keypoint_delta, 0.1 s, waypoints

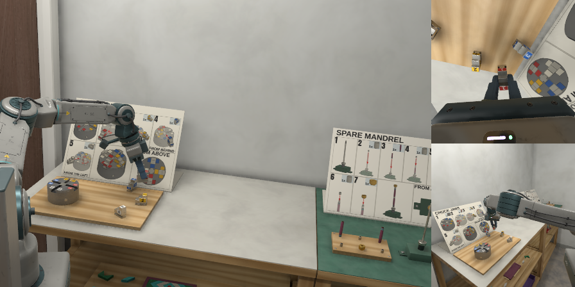R -194 703 1596, 33 94 8, -23 0 97, 18. Camera 799, 3 34 94, 100 -7 0

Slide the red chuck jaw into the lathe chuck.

R486494481492499541489499502
